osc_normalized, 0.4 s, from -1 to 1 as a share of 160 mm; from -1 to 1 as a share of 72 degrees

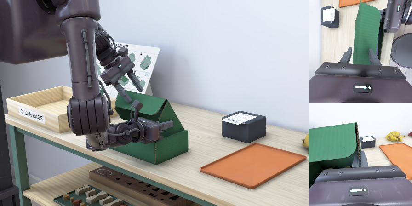R 462 -145 118, 100 -4 -8, -4 -100 -3, 2. L 446 -4 202, 38 -37 -85, -91 0 -41, 52. Base. Camera -669 -1228 631, 68 68 -27, 70 -71 -4

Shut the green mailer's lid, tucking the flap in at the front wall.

[-0.001, -0.002, -0.001, -0.002, -0.002, 0.000, 0.74, 0.041, -0.064, -0.118, 0.002, 0.050, -0.001, 0.15, 0.000, 0.000, 0.000]
